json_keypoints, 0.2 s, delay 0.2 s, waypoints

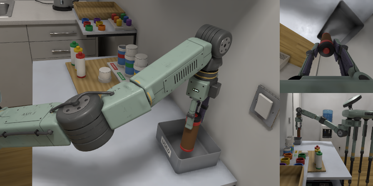R 808 -130 198, 0 0 -100, 81 58 0, 42. Base. Camera 425 -629 652, 32 79 -53, 94 -33 8
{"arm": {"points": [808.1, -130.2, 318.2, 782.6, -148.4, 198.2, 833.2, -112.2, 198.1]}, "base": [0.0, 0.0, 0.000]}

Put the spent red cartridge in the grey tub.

{"arm": {"points": [807.7, -129.8, 268.2, 786.7, -145.7, 148.2, 829.1, -114.9, 148.1]}, "base": [0.0, -0.1, 0.000]}
